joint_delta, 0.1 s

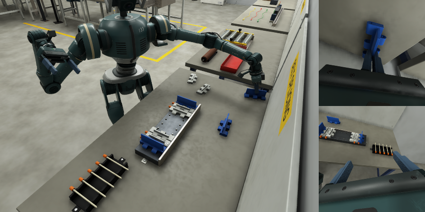R joints -5 45 71 143 -81 100 -26, 295 -360 307, 81 34 -47, 55 -72 42, 110. L joints 66 63 -65 52 -112 70 -143, 532 634 48, 23 24 -94, -73 68 0, 5. Torso joints 401. Base. Camera 1125 -355 707, -69 37 -62, 46 89 1

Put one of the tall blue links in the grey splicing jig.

R500499500500500500500500 L524507502513490533522495 B500500500
